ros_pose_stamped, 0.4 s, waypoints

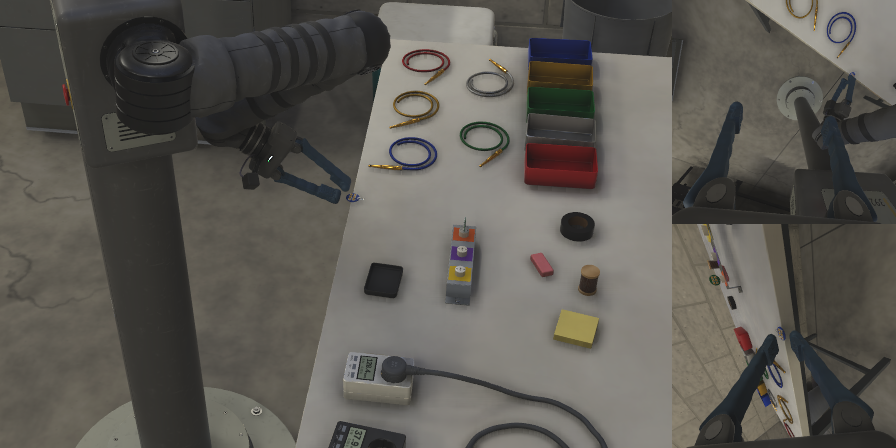R 362 -51 15, 76 -37 -54, -48 24 -84, 19. L 340 213 346, 0 0 -100, -8 -100 0, 124. Camera -94 -1564 1250, 22 74 -64, 95 -30 -1
right_pose: {position: {x: 0.3617, y: -0.0508, z: 0.0150}, orientation: {x: -0.463, y: 0.744, z: -0.409, w: 0.254}}
right_gripper: {position: 0.0195}
left_pose: {position: {x: 0.3395, y: 0.2129, z: 0.3457}, orientation: {x: 0.999, y: -0.042, z: -0.001, w: 0.000}}
left_gripper: {position: 0.1240}

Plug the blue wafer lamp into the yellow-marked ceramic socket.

right_pose: {position: {x: 0.3774, y: -0.0587, z: 0.0065}, orientation: {x: -0.464, y: 0.744, z: -0.410, w: 0.253}}
left_pose: {position: {x: 0.3394, y: 0.2127, z: 0.3456}, orientation: {x: 0.999, y: -0.042, z: -0.001, w: 0.000}}
